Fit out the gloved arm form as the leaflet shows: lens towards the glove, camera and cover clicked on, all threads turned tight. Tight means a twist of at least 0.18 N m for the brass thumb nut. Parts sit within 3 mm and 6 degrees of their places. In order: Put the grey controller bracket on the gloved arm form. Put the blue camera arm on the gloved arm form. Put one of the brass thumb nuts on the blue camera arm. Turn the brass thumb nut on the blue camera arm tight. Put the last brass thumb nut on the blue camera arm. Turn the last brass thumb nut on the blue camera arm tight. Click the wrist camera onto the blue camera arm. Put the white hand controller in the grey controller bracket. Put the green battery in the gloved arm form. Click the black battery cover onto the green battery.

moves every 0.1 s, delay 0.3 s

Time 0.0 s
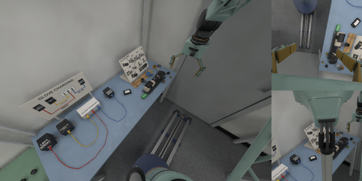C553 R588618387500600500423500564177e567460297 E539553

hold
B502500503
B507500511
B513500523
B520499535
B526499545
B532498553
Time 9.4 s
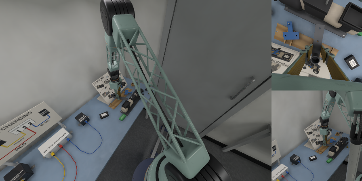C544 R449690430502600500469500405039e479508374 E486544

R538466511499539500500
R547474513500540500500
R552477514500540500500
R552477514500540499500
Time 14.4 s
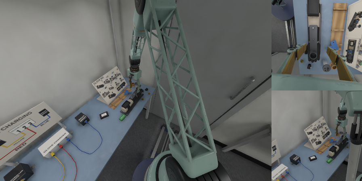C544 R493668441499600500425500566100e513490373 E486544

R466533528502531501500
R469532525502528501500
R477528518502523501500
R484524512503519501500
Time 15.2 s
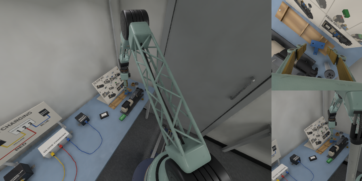C544 R468688462501600498503502600101e495517388 E486544

R500500500501500501500
hold
R500502500
R501510499
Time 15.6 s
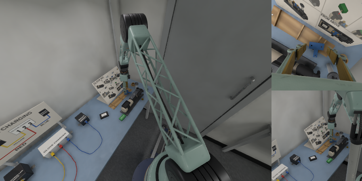C544 R467692462501600499511501599101e495520389 E486544

R501517499
R500519499
R500515500
R500511500
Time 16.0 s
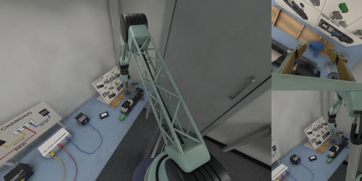C543 R467694462500600500511500599100e495520390 E486544

R500509500
hold
R500501500
hold
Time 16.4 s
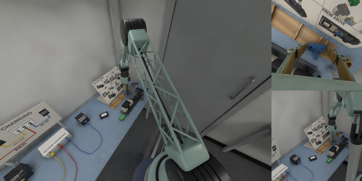C544 R468701462500600500511500599101e494525392 E486544

hold
R500500500501500500460
R500500500501500500460
R500500500500500500460
R500500500500500500460
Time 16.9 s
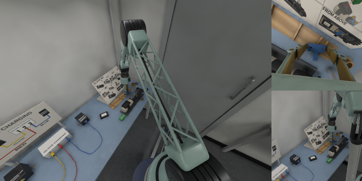C544 R468702462500600500511500599100e494526392 E486544

R500500500500500500460
R500500500500500500490
R500498500500500500490
R500489500500500500490
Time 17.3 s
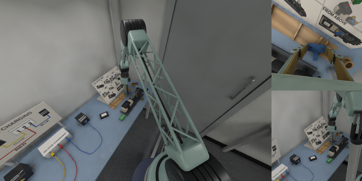C544 R468702462500600501511499599083e494526392 E486544

R501478498500501500500
R504468493500504500500
R507462488499507500500
R511455481499509500500
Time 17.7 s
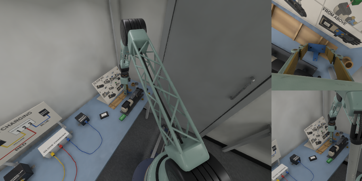C544 R468700462500600501511499599083e494524391 E486544

R514453476498510500500
R519458468498512500500
R523466462497512499500
R525476458497512499500
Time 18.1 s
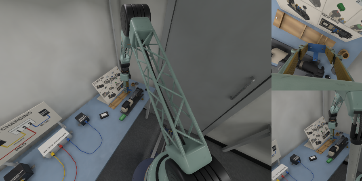C544 R470684457499600502521498598083e498509383 E486544

R525484456497511499500
R522494461497509499500
R518501469497508499500
R514507477497506499500
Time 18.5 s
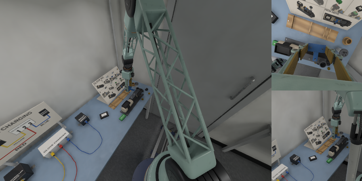C544 R480668441499600503538498592083e505490371 E486544

R510508484498504499500
R506506490499503499500
R504504494499502499500
R502501497
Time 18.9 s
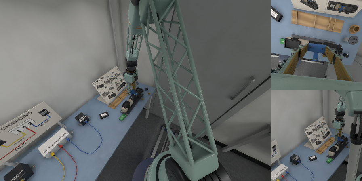C544 R488668427499600502549499587083e509483365 E486544

hold
hold
hold
R500506500
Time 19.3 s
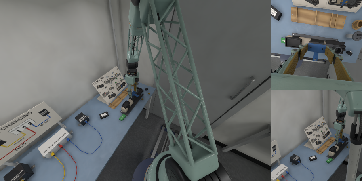C544 R490669424500600501552500586083e509484365 E486544

R500510500500501500500
R499511500
R500509499
R500509500
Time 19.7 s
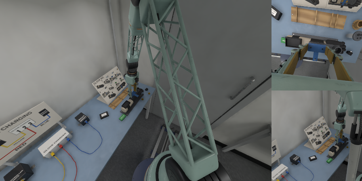C543 R490670424500600500552500586083e509484366 E486544

R500509500
R500508500
R500507500
R500504500
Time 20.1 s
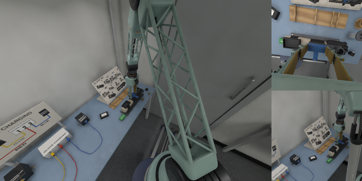C544 R490675424500600500552500585083e508487369 E486544

hold
R500501500
hold
R500501500500500500511
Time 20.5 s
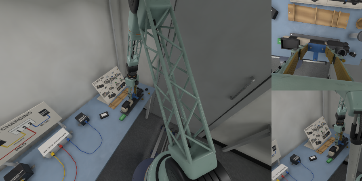C544 R490678424500600500552500585083e507489370 E486544

hold
hold
hold
R501498500
R503489501
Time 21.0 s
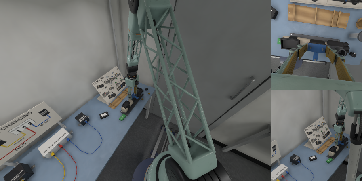C544 R490678424500600500552500585095e507489370 E486544

R507480502
R516477504500494500500
R524482506500486500500
R522491506499475500500
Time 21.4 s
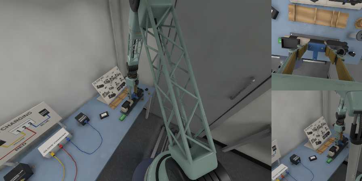C544 R491675424500600500552500585095e508488369 E486544

R515498504499466500500
R511502503500463499500
R512502503500462499500
R512502503500462499500
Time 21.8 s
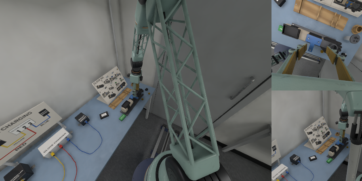C544 R499668426499600500526500597095e515483366 E486544

R511502504500462500500
R511501503500462500500
R512501503501463499500
R511502503501463499500
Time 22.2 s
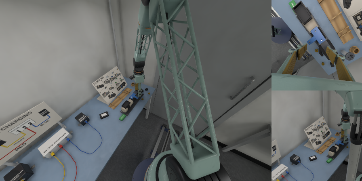C544 R504669427500600500468500595095e518483368 E486544

R511501503500462500500
R511501503500462500500
R512501503500463500500
R512502503500463499500
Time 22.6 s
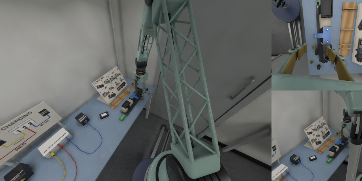C544 R509670429500600500421500561095e521484369 E486544

R511502504500462499500
R511503503501462500500
R512507503501463500500
R511522503500466499500
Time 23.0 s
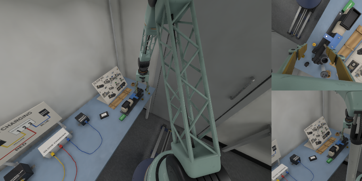C544 R515671430500600500400500506095e525484370 E486544

R508537503500471499500
R505544502501482500500
R503541500501492500500
R501532500
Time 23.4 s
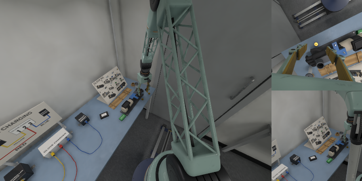C544 R519677431500600500412500453095e528488374 E486544

R500522500
R500509499
hold
hold
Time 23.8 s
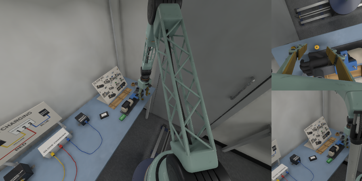C544 R520694432500600500418500442095e527501385 E486544

hold
R499510500500500500460
R499519499500500500460
R500520499500500500460
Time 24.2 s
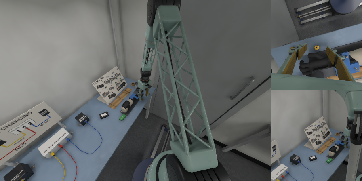C544 R520695432500600500418500443095e527502385 E486544

R500514499500500500460
R500510500501500500468
R500509501
R500504500
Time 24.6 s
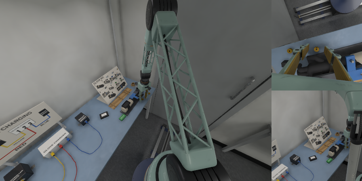C544 R520702431500600500418500443067e526507389 E486544

R500501500500500500500
hold
hold
hold
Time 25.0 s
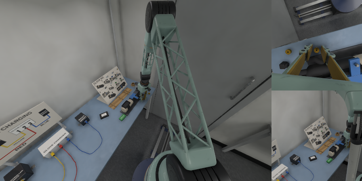C544 R520705431500600501418500443043e526509390 E486544

hold
R500500500500500500460
R500500500500500500460
R500500500500500500460
R500500500500500500467
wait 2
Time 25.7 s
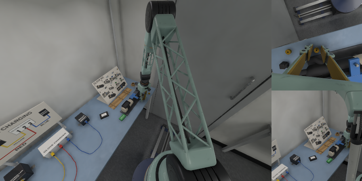C544 R520705431500600500418500443034e526509391 E486544

R500494499
R502484497
R502475496500494500500
R501472498500483500500
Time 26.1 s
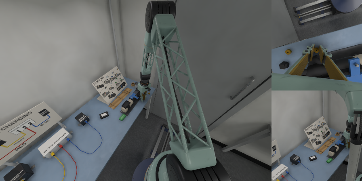C544 R520705431500600500418500443024e526509391 E486544

R500472499499473500500
R499470500498466500500
R496470499499462500500
R492473497499461499500
